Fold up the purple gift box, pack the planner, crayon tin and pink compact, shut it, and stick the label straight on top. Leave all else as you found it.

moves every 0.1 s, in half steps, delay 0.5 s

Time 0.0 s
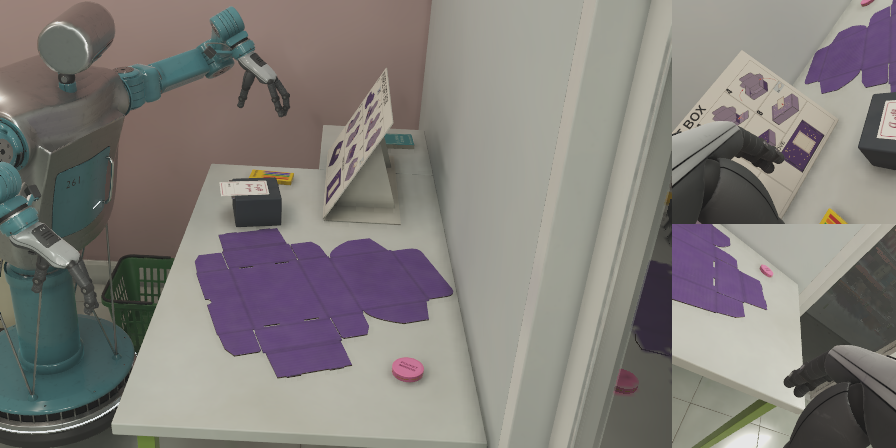C528 R393699546500600500592500461096t515488623i521606624m504606625e306681567 L462679738500600500408500539096t515512623i521394624m504394625e423670807

hold
B501498501
B502493504
B504487509
B506480514
B509473518
B511467522
B513461526
B515456530
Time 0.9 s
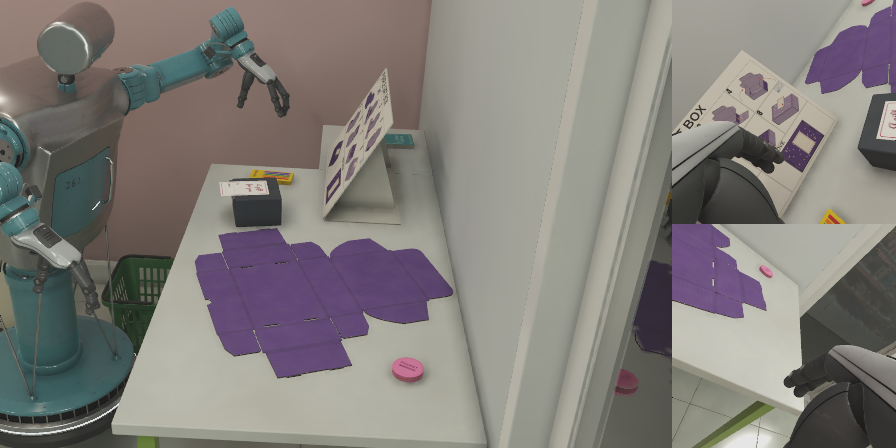C528 R394699544500600500592500462096t515488623i521606624m504606625e306681565 L462679737500600500408500539096t515512623i521394624m504394625e422670806

B517452533
B519448536
B520443539
B521440541
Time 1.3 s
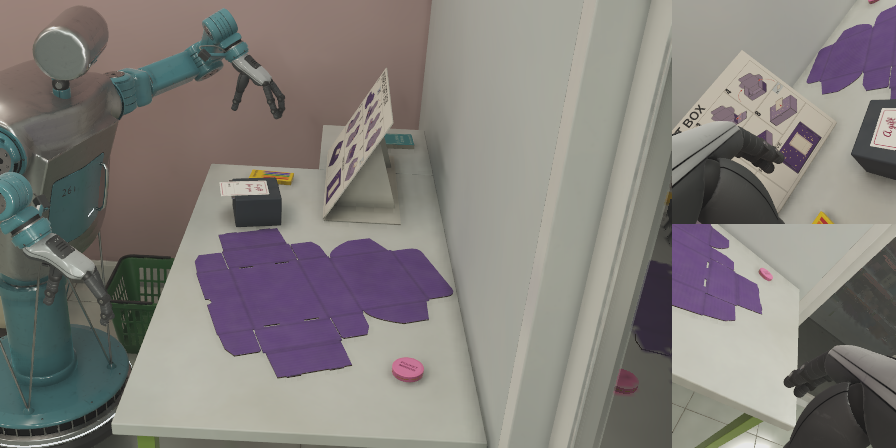C528 R402699536500600500594500467096t515488623i521606624m504606625e313681553 L459679732500600500406500533096t515512623i521394624m504394625e416670800

B522437543
B523436545
B524434546
B524433546
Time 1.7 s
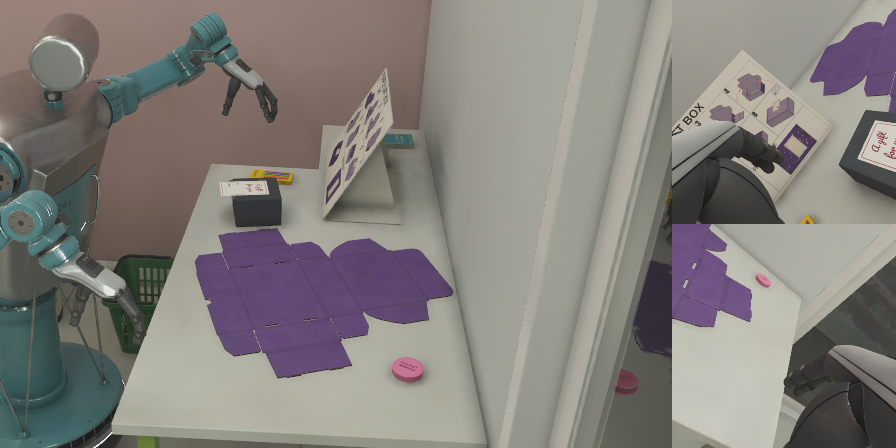C528 R419699522500600500597500477096t515488623i521606624m504606625e328681531 L454679724500600500403500523096t515512623i521394624m504394625e405670787

B524433545
B523434545
B523435545
B523437544
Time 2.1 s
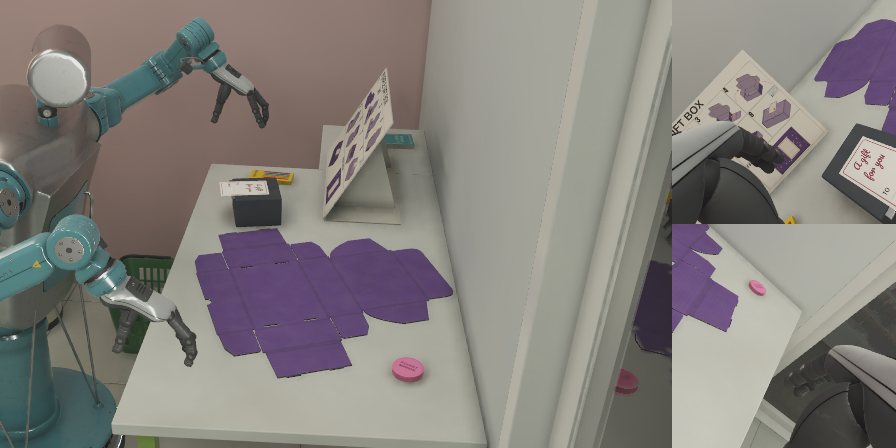C528 R445699506500600500600500492096t515488623i521606624m504606625e356681498 L449679711500600500400500508096t515512623i521394624m504394625e390670764

B522439542
B520442539
B519446537
B517450534
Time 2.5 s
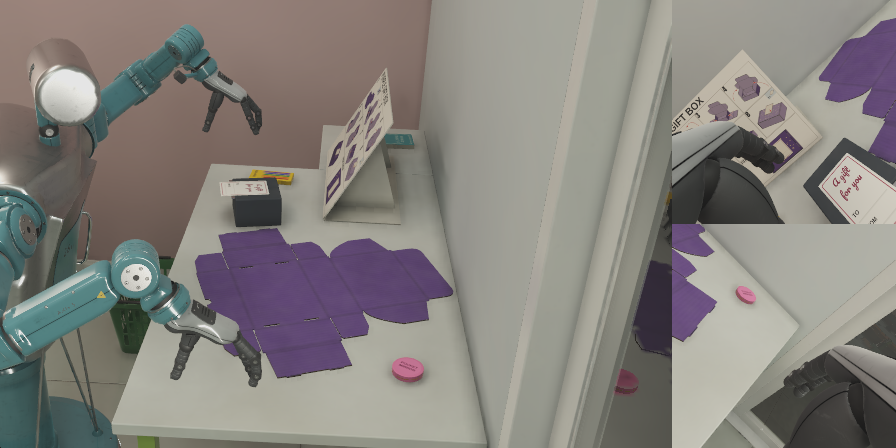C528 R471699495500600500600500506096t515488623i521606624m504606625e384681474 L447679698500600500400500494096t515512623i521394624m504394625e381670742

B515455531
B514460527
B512466523
B509472520
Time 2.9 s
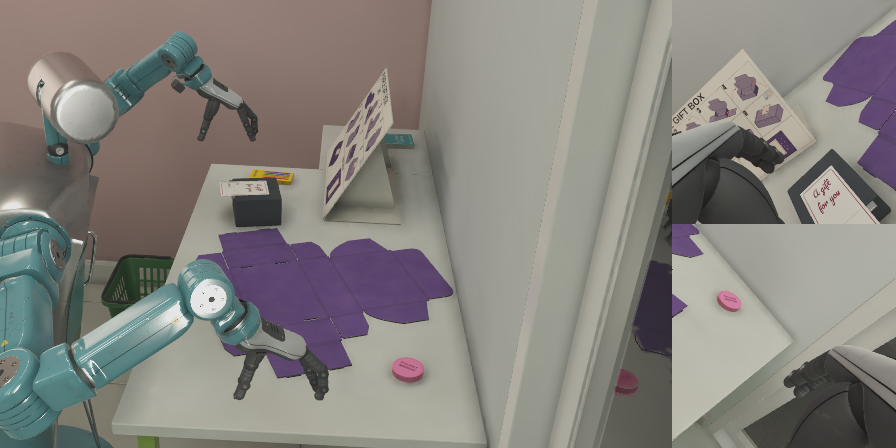C528 R493699488500600500598500517096t515488623i521606624m504606625e405681460 L446679687500600500401500483096t515512623i521394624m504394625e376670726

B507478516
B505484511
B503490506
hold
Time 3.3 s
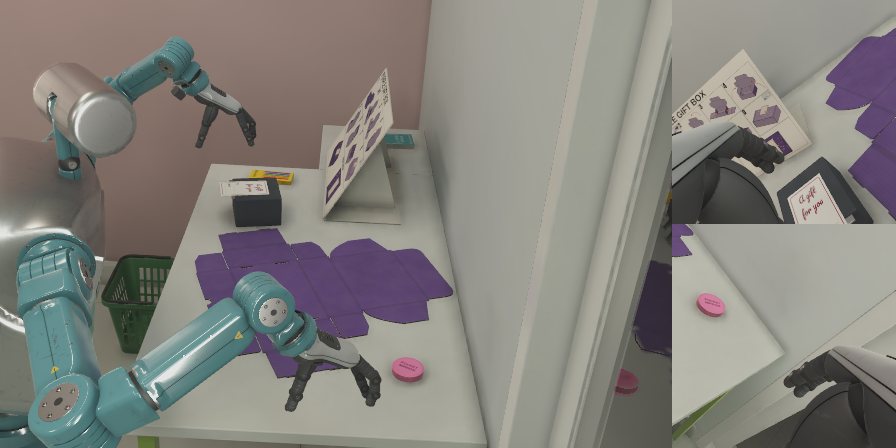C528 R511699485500600500596500526096t515488623i521606624m504606625e428681448 L447679679500600500403500474096t515512623i521394624m504394625e373670710

hold
hold
hold
hold
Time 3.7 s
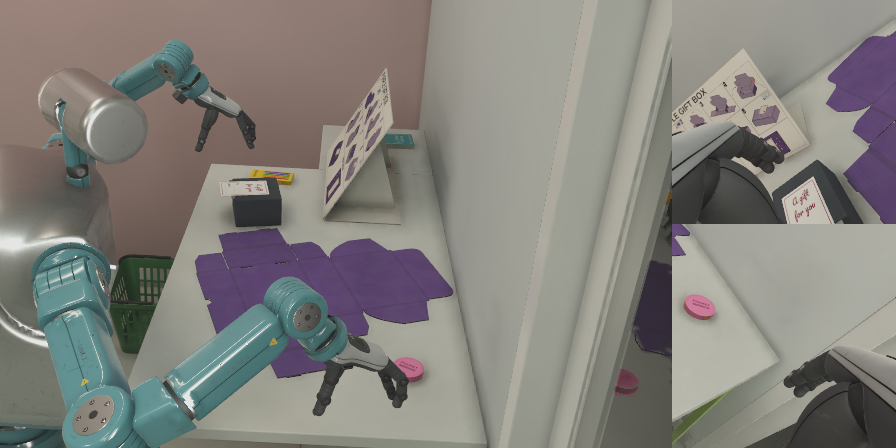C528 R520699484500600500595500530096t515488623i521606624m504606625e440681443 L447679675500600500405500470096t515512623i521394624m504394625e372670702

hold
hold
R500494500 L500494500
R497484500e495478496 L497484500e503494498
R497470500e490462497 L496470498e503482498
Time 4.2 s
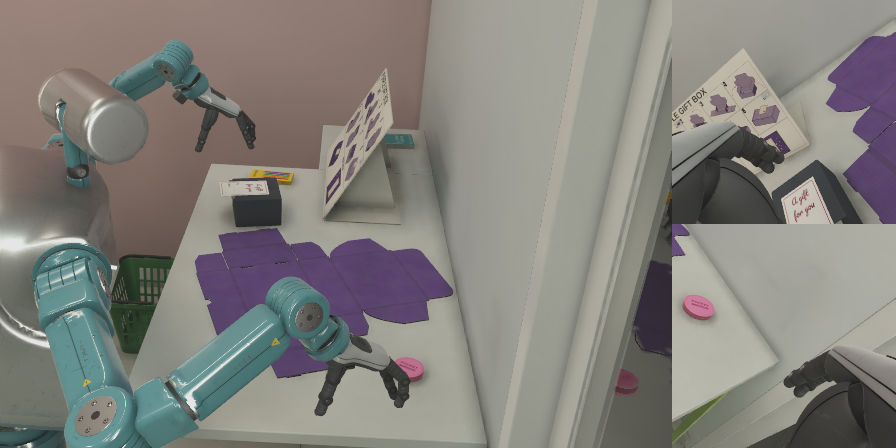C528 R520699484500600500595500531096t515488623i521606624m504606625e441681443 L447679675500600500405500470096t515512623i521394624m504394625e372670701

R498458497500500497500e494460499 L496458498502500499500e501470494
R499448498e506476508 L497450500e505466494
R500444500e516486515 L500444500500500500500e512464493
R501448502e514480515 L503450500e507464492
R500452500e508474511 L500454500e502462493
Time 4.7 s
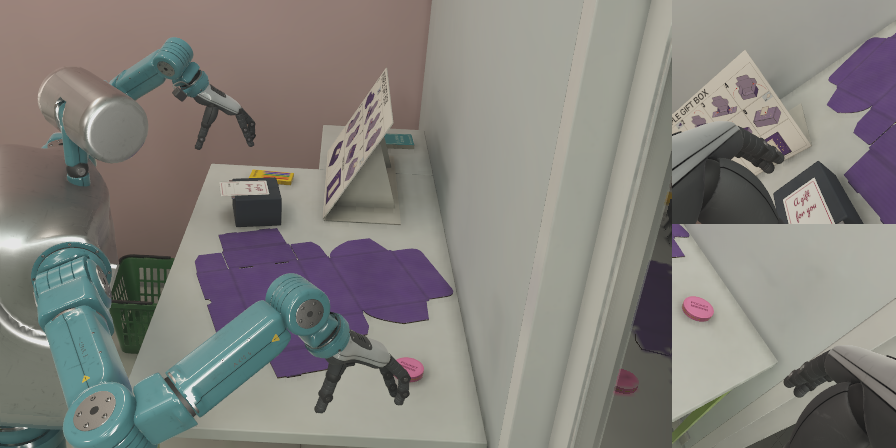C528 R520697484500600500595500531096t515488623i521606624m504606625e440679443 L447677675500600500405500470096t515512623i521394624m504394625e373670701

R500458500e504472509 L500458500e500464493
R500458500e504470509 L500456500e502464493
R500462500e502470509 L500462500e498466494
R500460500e502468509 L500460500e500464493
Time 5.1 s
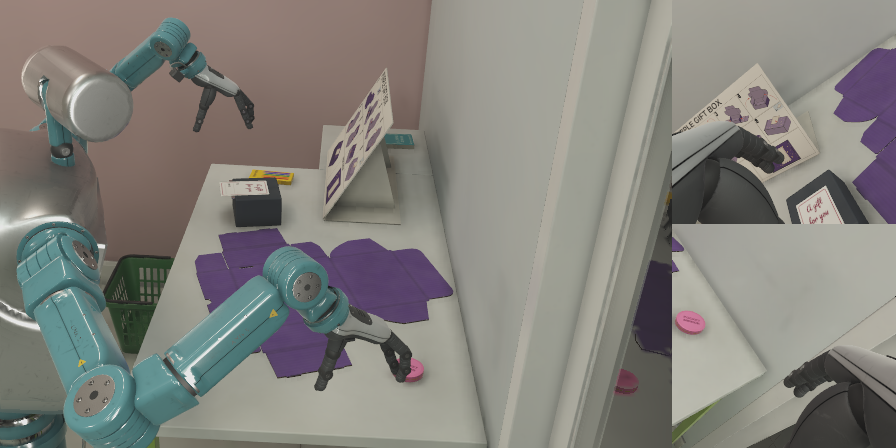C528 R520685483501600500595499531096t515488623i521606624m504606625e441673444 L446666674501600500405501470096t515512623i521394624m504394625e374662700

R501458502e502464509 L500458500e500462493
R501458502e502464509 L500458500e500464493
R501460502e502464509 L503460500e501464492
R502460499e500462507 L503460500e500464493
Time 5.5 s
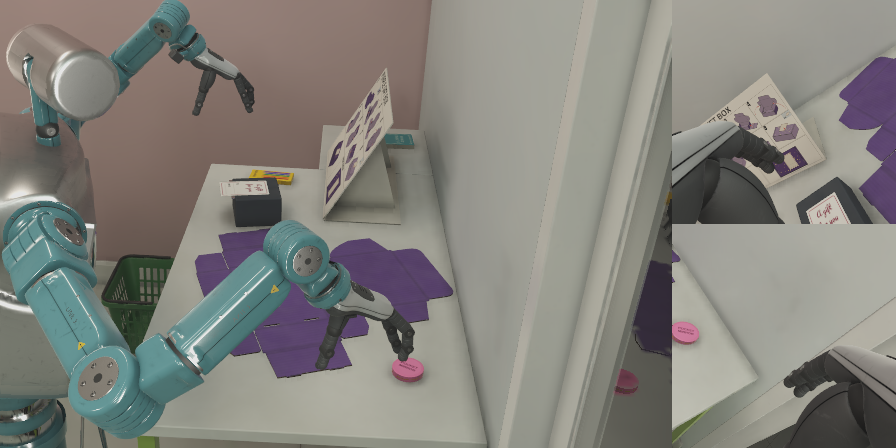C528 R519676483501600500595499531096t515488623i521606624m504606625e442667446 L446656674501600500405501470096t515512623i521394624m504394625e375654698

R500460500e502464509 L502460499e502466493
R500462500e502466509 L500462500e504468492
R503466500500500500500e500466510 L501466502e501470492
R501476502e496468505 L503476500e497472492
